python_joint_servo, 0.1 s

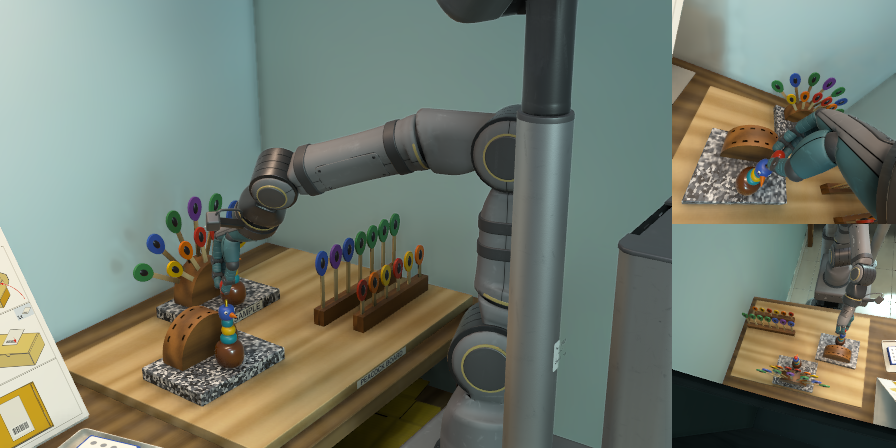R joints -18 -11 -3 119 -29 40 66, 459 66 171, 10 18 -98, 87 -50 0, 8, tips 13 29 104, 18 49 105, 4 49 106. Torso joints 473. Base. Camera -407 950 717, 56 -75 -35, -81 -59 -2
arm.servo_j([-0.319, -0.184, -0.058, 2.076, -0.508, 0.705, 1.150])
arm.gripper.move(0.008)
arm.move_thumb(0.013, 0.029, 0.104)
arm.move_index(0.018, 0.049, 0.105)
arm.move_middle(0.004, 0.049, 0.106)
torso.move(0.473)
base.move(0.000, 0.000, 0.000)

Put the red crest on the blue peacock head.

arm.servo_j([-0.318, -0.183, -0.057, 2.082, -0.511, 0.699, 1.155])
arm.gripper.move(0.000)
arm.move_thumb(0.013, 0.037, 0.102)
arm.move_index(0.017, 0.046, 0.104)
arm.move_middle(0.004, 0.046, 0.104)
